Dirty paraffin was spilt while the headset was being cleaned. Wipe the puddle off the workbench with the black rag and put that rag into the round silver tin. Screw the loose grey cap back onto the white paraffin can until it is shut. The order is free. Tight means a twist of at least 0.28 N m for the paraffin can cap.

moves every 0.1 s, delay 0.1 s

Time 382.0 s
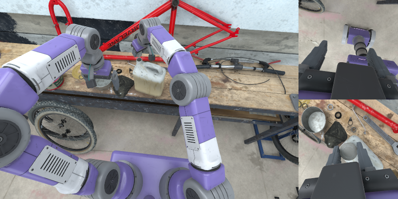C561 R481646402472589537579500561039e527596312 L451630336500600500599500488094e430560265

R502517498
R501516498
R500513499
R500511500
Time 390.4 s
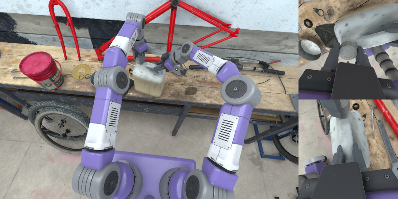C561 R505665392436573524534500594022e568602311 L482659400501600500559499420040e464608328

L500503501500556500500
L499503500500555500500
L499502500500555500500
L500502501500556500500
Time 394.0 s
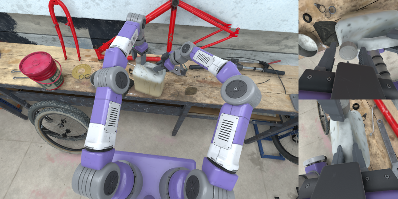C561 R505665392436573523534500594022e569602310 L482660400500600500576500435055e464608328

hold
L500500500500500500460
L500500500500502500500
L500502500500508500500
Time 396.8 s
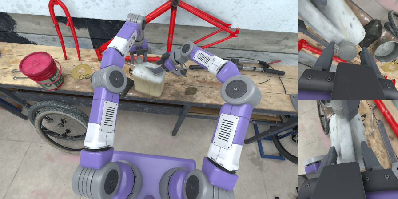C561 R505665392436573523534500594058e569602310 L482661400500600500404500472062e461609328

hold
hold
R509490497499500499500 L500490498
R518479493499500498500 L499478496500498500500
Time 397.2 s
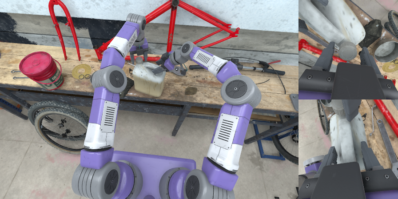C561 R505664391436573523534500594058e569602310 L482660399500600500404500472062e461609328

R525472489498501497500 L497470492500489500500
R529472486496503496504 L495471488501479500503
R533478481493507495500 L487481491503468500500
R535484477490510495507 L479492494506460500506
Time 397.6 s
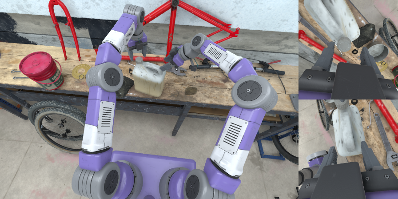C561 R517653386441578522538502593058e572594304 L480648396500600502413500451062e459602325

R535487475488512496500 L476500497507458499500
R536489474488513496511 L474502498508457498503
R536490474489513495500 L474503498508457497500e478480483
R535489474489513494503 L474503498509457495503
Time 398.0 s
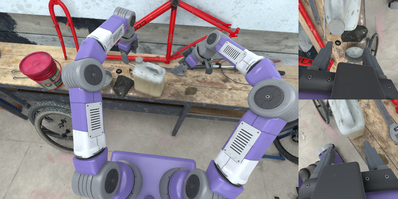C561 R535646374451585518557515581069e576581290 L468648394497599513468511406071e446587316

R535489474489514494500 L474503499509457494500
R536489475490514495503 L474503499509457493503
R537490475490514495500 L475504498509458492500
R536489475491514494504 L476505498509458491500
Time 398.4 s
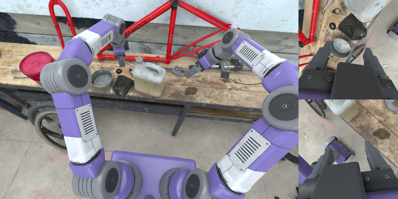C561 R549642364461591515572521566075e576575283 L458650394495597523525524406077e441581310

R535489474492514494500 L480508499509458490500
R535489474492515494503 L484512499508458489503
R536489475492515493500 L491516499507459488500
R536489475492515493503 L496521499506459487500
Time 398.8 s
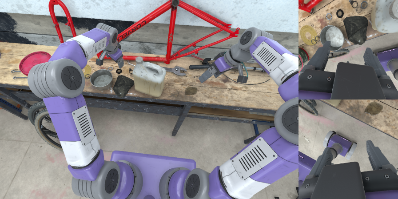C561 R565637352472595511587520545082e576570273 L450654393492595532579525444080e439577305

R536489474493515493500 L500525499505458486500
R536489474494515493504 L503528499504459486500
R536489475494516493500 L505526499503465487500
R536489475494516493503 L505521499502472489500
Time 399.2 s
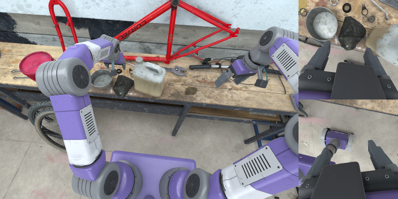C561 R583631339486599506598513518089e575565263 L450667393492594533599505509080e444578307

R536488475495516493500 L503512499501484494500
R535488475496515493500
R531490477497513493500 L500500500500499500500
R524492482497511494500
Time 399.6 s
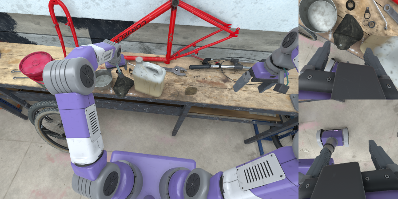C561 R598626329497600502600503494092e575564257 L451670393492594533597500524080e446578309

R513496491498506497500
hold
R500500500
hold
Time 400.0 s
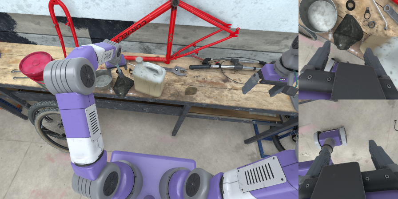C561 R601625326500600500599500489092e575563256 L451670393492594533597500524080e446578308

hold
R500504501e501504500 L500504500e498503499
R500511501e501511500 L500511500e498510499
R500518500e500517500 L499518500e500517500
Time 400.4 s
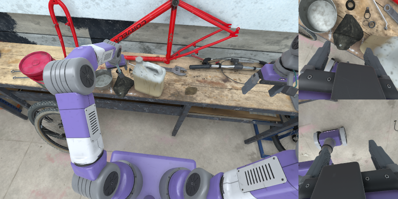C561 R601626326500600500599500489092e575564256 L451670393492594533597500524080e446579309

R500523500e500520500 L499524500e501521501
R500525500e500520500 L500525500e500521501
R500522500e500520500 L500521500e500520500
R500519500e500520499 L500518500e500519499
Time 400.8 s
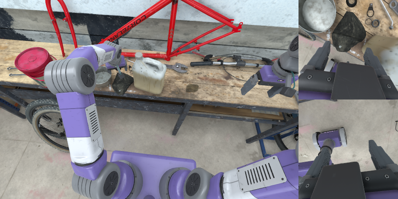C561 R601627326500600500599500489092e575564256 L451672393492594533597500524080e446579309

R500519500e500520499 L500519500e500519499
R500519500e499519499 L500519500e500519499
R500520500e499519500 L500520500e500520500
R500519500e500520499 L500520500e499520499
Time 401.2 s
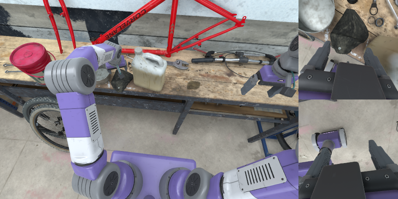C561 R601627326500600500599500489092e575562256 L451671393492594533597500524080e446578309

R500518500e500520499 L500519500e499520499
R500514500e500520499 L500514500e499518497
R500508500e500513500 L500507500e500511497
hold
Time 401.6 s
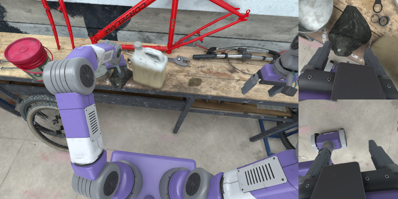C561 R601625326500600500599500489092e575563256 L451670392492594533597500524080e446578308

hold
hold
R500501500
hold
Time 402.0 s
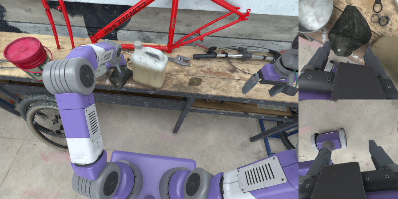C561 R601625326500600500599500489092e575563256 L451670393492594533597500524080e446578308

L499509504
L498520510
L497529514
L497532514
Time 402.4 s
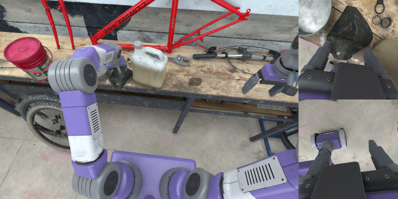C561 R601625326500600500599500489092e575563256 L450676395492594533597500524080e446581311

L498531511
L499528507
L499525503
L500521501
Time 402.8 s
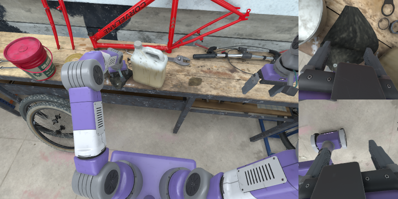C561 R601625326500600500599500489092e575563256 L450689400492594533597500524080e447590319

L500514500
hold
hold
L500502500500500500490
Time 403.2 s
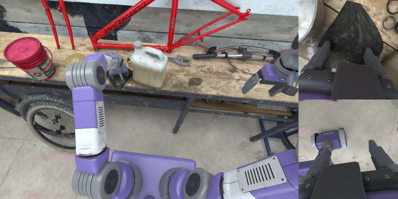C561 R601625326500600500599500489092e575563256 L450693400492594533597500524080e448593321

L500502500500500500490
L500502500500500500490
hold
L500502500500500500490
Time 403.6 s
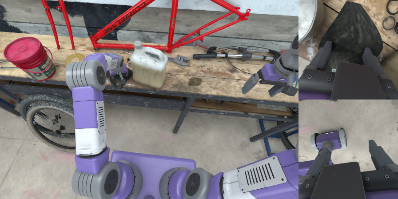C561 R601625326500600500599500489092e575563256 L450693400492594533597500524070e448593321

L500502499500500500490
L500502500500500500490
L500502500499500500490
hold
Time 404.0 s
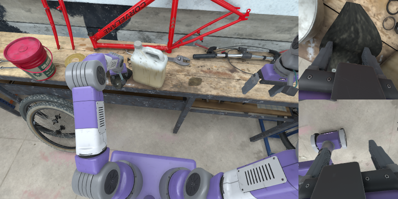C561 R601625326500600500599500489092e575563256 L450693400492594533597500524060e448593321

L500502499500500500490
L500502499500500500490
L500502500500500500490
L500502500500500500490
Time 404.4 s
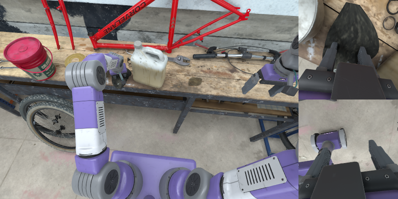C561 R601625326500600500599500489092e575563256 L450693400492594534597500523051e448593321

L500502500500500500490
L501502500499500500490
L501502500499500500490
L500502500500500500490
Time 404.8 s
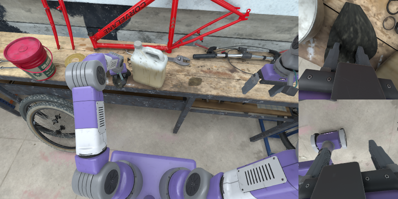C561 R601625326500600500599500489092e575563256 L450693400492594533597500523041e448593321

L500502499500500500490
L500502499500500500490
L500502500500500500490
L500502500499500500490
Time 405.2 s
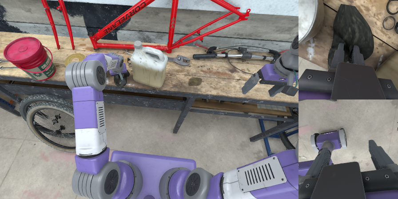C561 R601625326500600500599500489092e575563256 L450693400492594534597500523021e448593321

L501502500499500500490
L501502500500500500494
L500502499500500500494
hold
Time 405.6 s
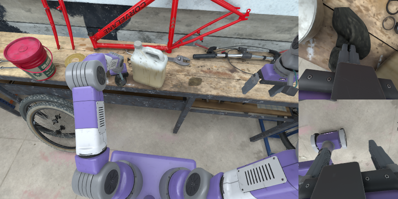C561 R601625326500600500599500489092e575563256 L450693400492594534597500523005e448593321

hold
hold
L500502500500500500490
hold
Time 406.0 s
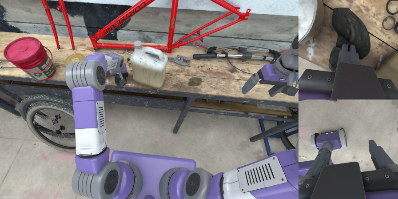C561 R601625326500600500599500489092e575563256 L450693400492594534597500523004e448593321

hold
hold
hold
hold
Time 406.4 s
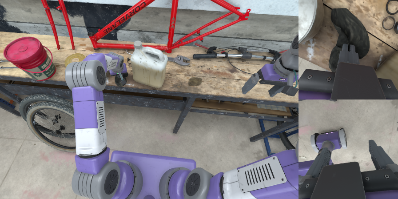C561 R601625326500600500599500489092e575563256 L450693400492594534597500523004e448593321

L500487499
L500471498
L500456498
L500449498
